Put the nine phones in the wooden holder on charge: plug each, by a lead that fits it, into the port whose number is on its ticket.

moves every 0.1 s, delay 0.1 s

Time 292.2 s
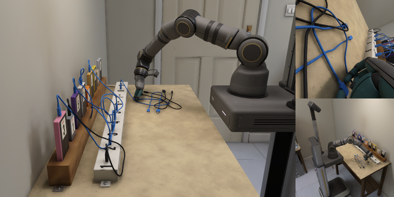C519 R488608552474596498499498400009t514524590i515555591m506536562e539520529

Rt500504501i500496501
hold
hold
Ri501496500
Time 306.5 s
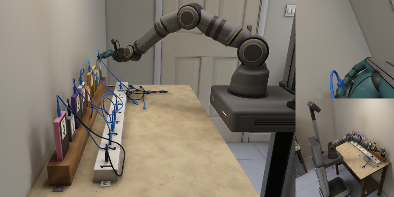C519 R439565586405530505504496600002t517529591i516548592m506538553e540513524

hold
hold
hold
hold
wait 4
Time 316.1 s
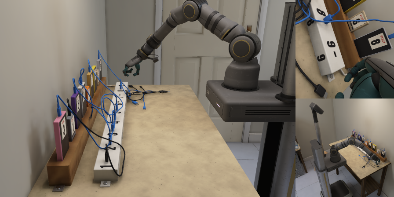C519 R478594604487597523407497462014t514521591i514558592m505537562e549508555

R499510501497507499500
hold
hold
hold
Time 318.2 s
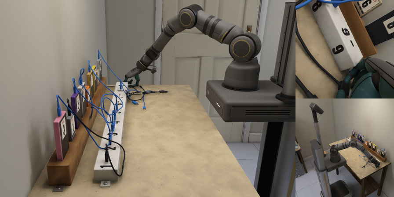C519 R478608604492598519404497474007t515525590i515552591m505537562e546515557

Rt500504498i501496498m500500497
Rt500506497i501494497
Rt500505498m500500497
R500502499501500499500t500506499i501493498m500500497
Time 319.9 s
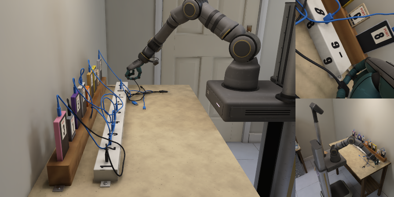C519 R482594598492598520404498474005t515526590i515551592m505538552e550502550

R518475451t500507497i501493496e526461474
R518476449i501492496
R515481457t501509496i502491495
R510488473t501510496i502490495
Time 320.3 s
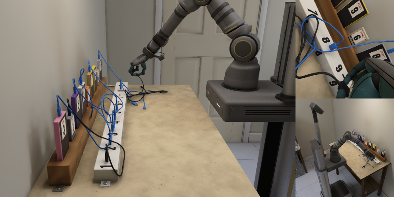C519 R487587584492598520404497474005t515526590i515551592m505538552e557492543

Ri502489494
R501499496t501509496i502491495
Rt500505498i501494497
Rt500504498i501495497
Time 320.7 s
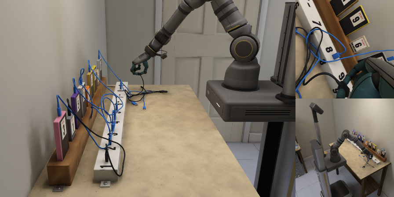C519 R489585579492598520404498474005t515526590i516551592m505538552e561488540

hold
hold
hold
hold
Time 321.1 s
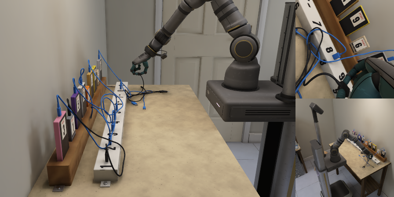C519 R489585579492598520404498474005t515526590i515551591m505538552e561488540

hold
R499499495490508506500
R499499490481515512500
R500498486474521517500
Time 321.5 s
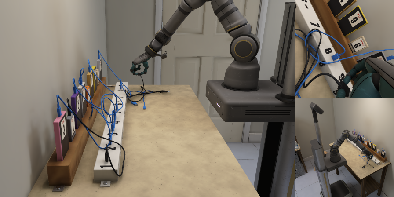C519 R489585577488599512402491481005t515526590i515551591m505538552e562488541

R500498485472523519500
R500499484472524519500t501506498i501494497
R500500483472524519500t501505499
R501500482473525520500t500505499
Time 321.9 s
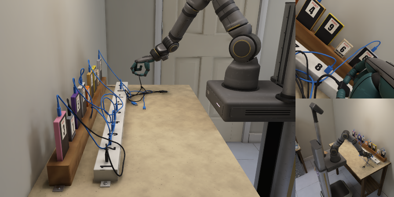C519 R489585571470595488405471510005t515526590i515551591m505538552e563488543

R501500482474525521500t500506498
R501500482475526521500t500505499i501495498
R500501482476526521500t501506498i501494497
R500501481476527521500t501507497i501493496
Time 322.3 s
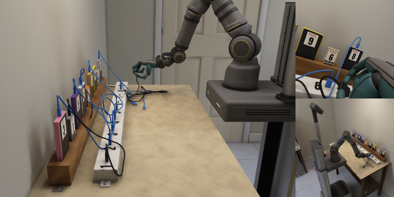C519 R488584564444579474421459546005t515526591i516551592m505538552e562489545

R500501480477527521500t501508497i501492496
R500501478476528520500t500509496i501491495
R500502476476528518500t501510496i502490495
R500502475474528516500t501510495i502490494
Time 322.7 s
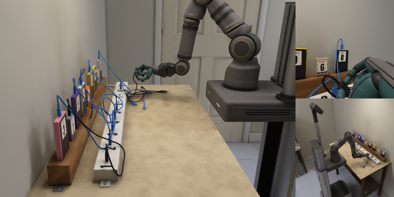C519 R487583557420555476451462578005t515526590i515551591m505538552e557493546

R498503475472528513500
R493507479470528511500
R489511483471526508500
R491510490479519505500
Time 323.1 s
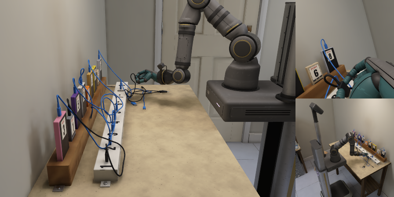C519 R486584550407536489483486598005t515526590i515550591m505538552e551498544

R495506495488510503500t500509496i502491495
Rt499505498i501494497
Rt499504498i501495498
hold
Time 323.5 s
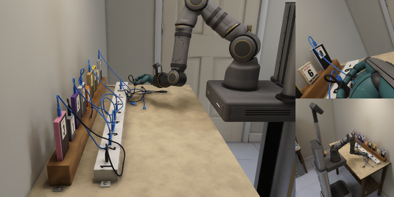C519 R484586548405532496496500600005t515526590i515550591m505538552e548501544

hold
hold
hold
hold
R486499494498502506500t501506498i501494497m500500501
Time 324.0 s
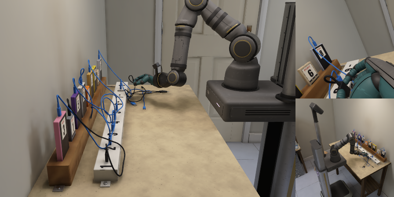C519 R484586548405532496496500600005t514526590i515550592m505538552e548501544

R473499487495505513500t501509496i502491495
R461503483493507518500t501510496
R459507484493507518500t501511495i502489494
R469512489495505513500t501512495
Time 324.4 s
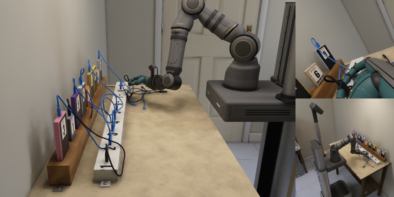C519 R477586545402521499500505600005t515526590i516551592m505538553e544506543

R481514494t501514493i501486492
R492515498t501516492i502484491m500500499
R497513500t501512494i500488493
Rt501511495i499489494
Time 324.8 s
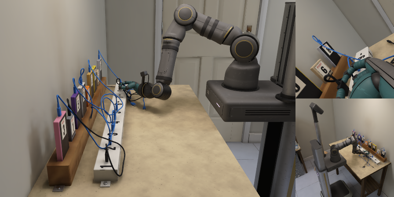C519 R468590542401510503504509599005t515527590i517550592m505538553e537517541

hold
hold
hold
hold
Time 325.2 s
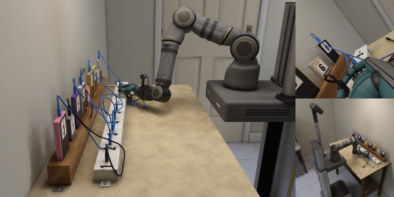C519 R468592542401510503504509600005t515527591i517550592m505538552e537518541

hold
hold
hold
hold
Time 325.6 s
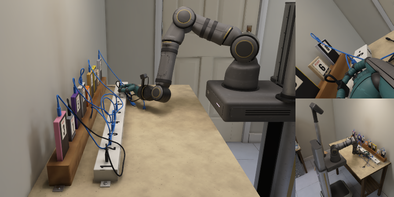C519 R468592542401510503504509600005t515527591i517550592m505538552e537518541

hold
hold
hold
hold
